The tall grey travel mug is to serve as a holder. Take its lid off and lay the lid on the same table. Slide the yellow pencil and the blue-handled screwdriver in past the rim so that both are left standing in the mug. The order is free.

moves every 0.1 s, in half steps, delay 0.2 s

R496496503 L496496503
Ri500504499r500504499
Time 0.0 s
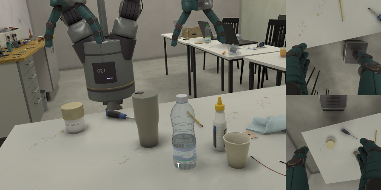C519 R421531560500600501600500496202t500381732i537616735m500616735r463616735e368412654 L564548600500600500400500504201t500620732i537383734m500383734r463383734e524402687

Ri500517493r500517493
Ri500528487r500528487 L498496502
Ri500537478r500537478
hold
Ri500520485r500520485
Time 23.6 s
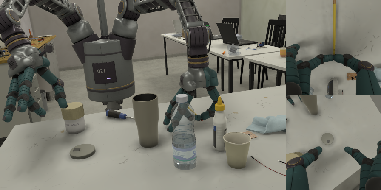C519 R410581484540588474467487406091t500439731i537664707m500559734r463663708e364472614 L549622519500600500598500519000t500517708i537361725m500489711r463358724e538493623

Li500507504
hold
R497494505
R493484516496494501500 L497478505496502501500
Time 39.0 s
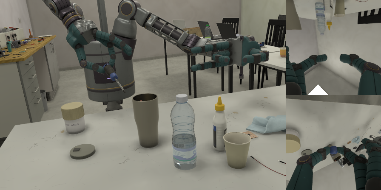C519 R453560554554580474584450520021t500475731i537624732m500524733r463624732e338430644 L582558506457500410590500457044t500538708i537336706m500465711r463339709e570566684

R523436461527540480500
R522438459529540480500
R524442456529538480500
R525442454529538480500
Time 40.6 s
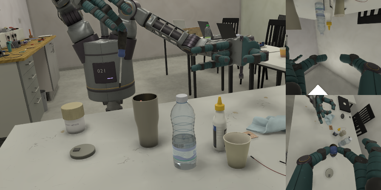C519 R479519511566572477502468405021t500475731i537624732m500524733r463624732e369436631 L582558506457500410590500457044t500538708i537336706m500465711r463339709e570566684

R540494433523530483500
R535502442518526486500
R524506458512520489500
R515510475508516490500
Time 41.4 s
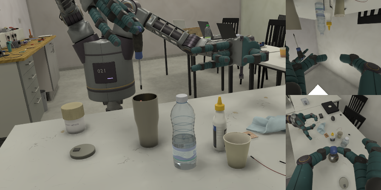C519 R492519491569568478470499405021t500475731i537624732m500524733r463624732e395465617 L582558506457500410590500457044t500538708i537336706m500465711r463339709e570566685

hold
R497504505499502496500
R498514509498502490500
R495528513498502488500
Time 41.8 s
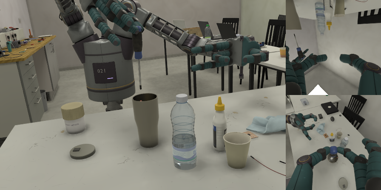C519 R492519491570568477469499405021t500475731i537624732m500524733r463624732e394464618 L582558506457500410590500457044t500538708i537336706m500465711r463339709e570566684

R494540511498502488500
R496556509498500492500
R497572507499500494500
R499582504 L498496502
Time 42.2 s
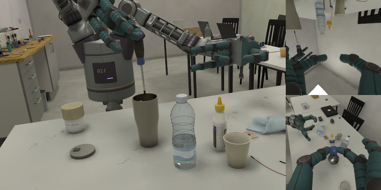C519 R492526492574562474468499405021t500475731i537624732m500524733r463624732e385460618 L582558506457500410590500457044t500538708i537336706m500465711r463339709e570566684

R497586505
R497586505
R496586503
R499584504
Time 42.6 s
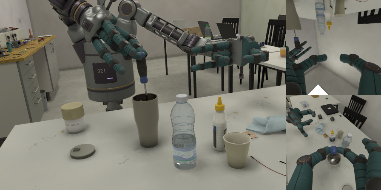C519 R492544492575561475468499405021t500475731i537624732m500524733r463624732e382466616 L582558506457500410590500457044t500538708i537336706m500465711r463339709e570566684

R499578504
R496564503
R497552505
R496534503
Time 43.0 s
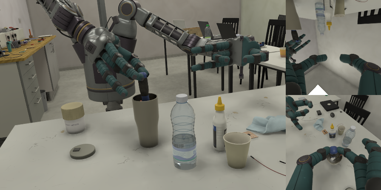C519 R492562492575561475468500405021t500475731i537624732m500524733r463624732e381476613 L582558506457500410590500457044t500538708i537336706m500465711r463339709e570566685

R497524505t500520492i500499501m500471488r500499500
R496508503t500516494m500476491r500498500
Rt500514495i500498501m500479492
Rt500516494i500499500m500476491
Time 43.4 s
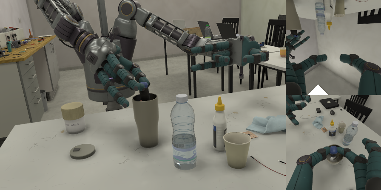C519 R493569492575561474468500405021t500475731i537624732m500524733r463624732e381481611 L582558506457500410590500457044t500538708i537336706m500465711r463339709e570566685

Rt500519493i500501500m500472489r500501500
Rt500521492m500469487
Rt500522491m500467486
Rr500501500
R495494505
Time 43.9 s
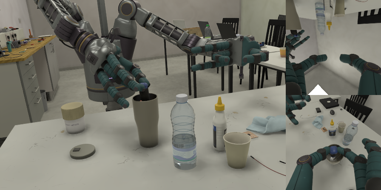C519 R492570492575561474468500405021t500475731i537624732m500524734r463623732e381481611 L582558506457500410590500457044t500538708i537336706m500465711r463339709e570566685

hold
hold
hold
hold
R498500502
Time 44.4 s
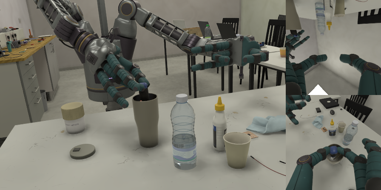C519 R492570492575561474468500405021t500475731i537624732m500524734r463624732e380481612 L582558506457500410590500457044t500538708i537336706m500465711r463339709e570566684

R498504502
R497508505
R497506505
R497506505
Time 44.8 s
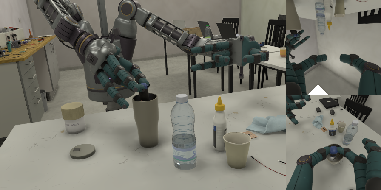C519 R492570492575561474468500405021t500475731i537624732m500524734r463624732e381482611 L582558506457500410590500457044t500538708i537336706m500465711r463339709e570566684

R498506502t500517494m500475490
Rt500506498m500491497
R499496504t500499500m500501500
R497496505t500499500m500501500
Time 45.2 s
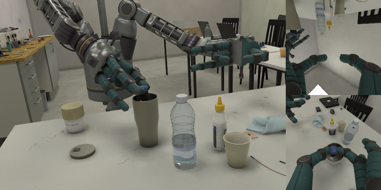C519 R492573492575561474468500405021t500475731i537624732m500524734r463624732e381483611 L582558506457500410590500457044t500538708i537336706m500465711r463339709e570566685

Rt500498500m500501500
Rt500498500m500501500
Rt500493500i500507497m500505500r500507497
Rt500486500i500522488m500513500r500522488
Ri500530482m500512500r500525485
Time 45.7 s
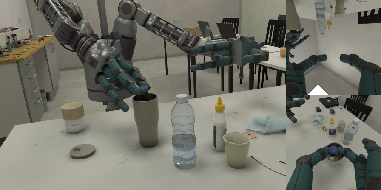C519 R492573492575561474468500405027t500472731i537624732m500527734r463624732e381483611 L582558506457500410590500457044t500538708i537336706m500465711r463339709e570566684

Ri500526482m500508500r500523485
Ri500519486r500520486
Rt500499500i500511491r500514489
R499492504i500507494r500510492
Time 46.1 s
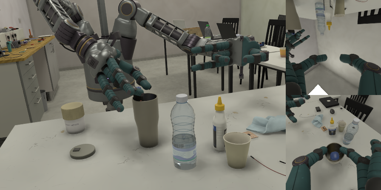C519 R492573492575561474468500405051t500460732i537651717m500538734r463648719e381483611 L582558506457500410590500457044t500538708i537336706m500465711r463339709e570566684

R499478504i500503497
R496462503500500502500i500502498
R495444503
R491432506
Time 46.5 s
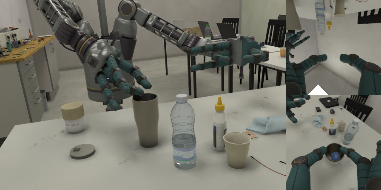C519 R492572492575561474468500405052t500458732i537662708m500539734r463663708e381482611 L582558506457500410590500457044t500538708i537336706m500465711r463339709e570566684

R480426510
R468426515
R460428516
R458432516 L496494503
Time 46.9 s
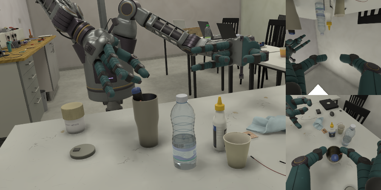C519 R491560493574562474467499405052t500458732i537663707m500539734r463664707e379473613 L582558506457500410590500457044t500538708i537336706m500465711r463339709e570566684

R460440516
R466450515
R476462511
R483474507
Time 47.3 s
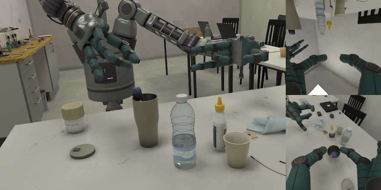C519 R483546495574562473467499406052t500458732i537663707m500539734r463664707e372462617 L582558506457500410590500457044t500538708i537336706m500465711r463339709e570566684

R491486506 L498496502
hold
hold
hold
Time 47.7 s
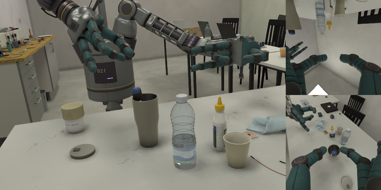C519 R479541497574562474468499405052t500458732i537663707m500539734r463664707e369458619 L582558506457500410590500457044t500538708i537336706m500465711r463339709e570566684

hold
hold
R496496503
hold
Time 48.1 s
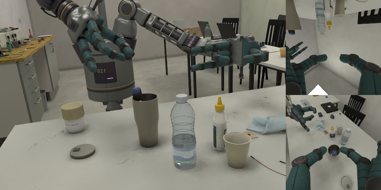C519 R479541497574562475468499405052t500458732i537663707m500539734r463664707e369458619 L582558506457500410590500457044t500538708i537336706m500465711r463339709e570566684

hold
L496494503
hold
hold
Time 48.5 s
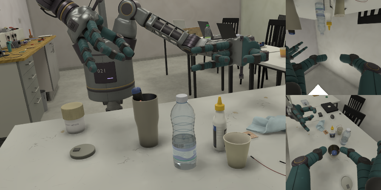C519 R479541497574562475468499405052t500458732i537663707m500539734r463664707e369459619 L582558506457500410590500457044t500538708i537336706m500465711r463339709e570566684

done
